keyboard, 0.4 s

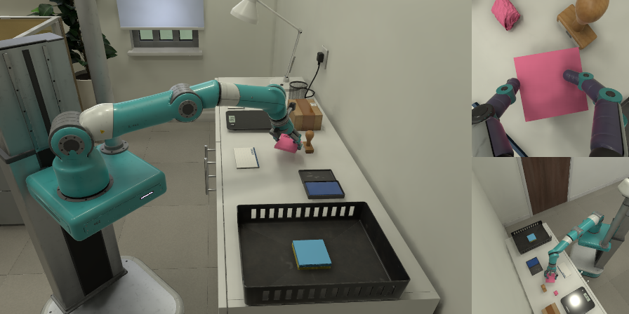R 188 605 1057, 32 86 39, 83 -6 -55, 60, tips 0 -42 122, 10 20 121, -10 45 123. Camera 1460, 1 54 84, 100 -1 0

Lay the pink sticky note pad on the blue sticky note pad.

> d1 r13 s3 x15 middle 0 -3 -1
